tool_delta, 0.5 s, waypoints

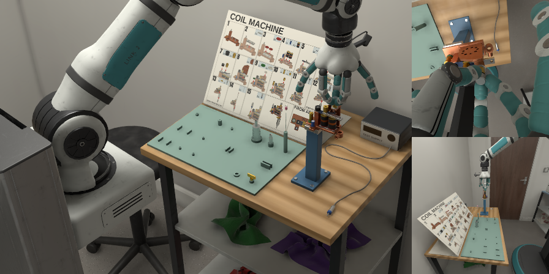R 251 886 1340, 0 100 -1, -27 -1 -96, 7, tips 0 -11 147, 89 -29 145, 8 9 146, -6 10 146, -89 -29 145. Base. Camera 1162, -4 59 81, 100 6 0

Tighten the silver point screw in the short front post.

R500500500500500520493t502519487i501500500m485487488r506483489l500500500 B500500500
